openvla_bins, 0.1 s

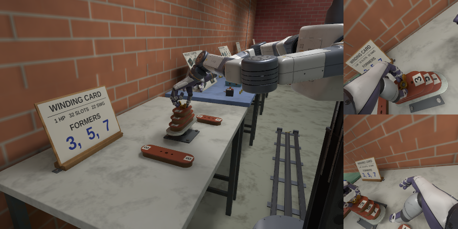R 115 -139 1244, -31 79 -53, -92 -12 37, 83, tips 15 -2 124, 23 95 126, 6 96 125, -10 40 66, -21 40 59. L 48 -47 1033, 0 95 32, 95 10 -29, 26, tips 15 -26 125, 24 -67 126, 7 -67 125, -10 -41 66, -21 -39 59. Base. Camera 449, 0 -94 -33

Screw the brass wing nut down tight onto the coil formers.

128 128 128 128 128 128 219 128 128 128 128 128 128 128 128 128 128 128 128 128 128 128 128 128 128 128 147 135 68 128 128 128 128 128 128 128 128 128 128 128 128 128 128 128 128 128 128
